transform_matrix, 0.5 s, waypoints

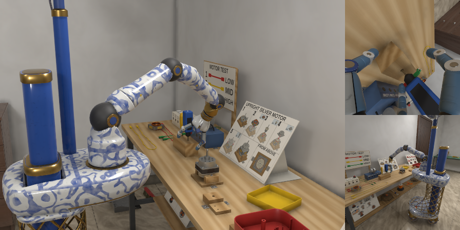R 533 300 97, -32 48 -82, -32 76 57, 109, tips 0 -62 146, 53 31 147, -56 31 147. Base. Camera -176 -1250 656, 36 90 -25, 93 -37 0
matrix: -0.894 -0.318 -0.316 0.533 -0.439 0.760 0.479 0.300 0.088 0.567 -0.819 0.097; gripper: 0.109; thumb: 0.000 -0.062 0.146; index: 0.053 0.031 0.147; middle: -0.056 0.031 0.147
base: 0.000 0.000 0.000

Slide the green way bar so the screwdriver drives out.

matrix: -0.892 -0.319 -0.319 0.539 -0.442 0.760 0.477 0.297 0.090 0.566 -0.819 0.100; gripper: 0.107; index: 0.054 0.031 0.146; middle: -0.051 0.032 0.147
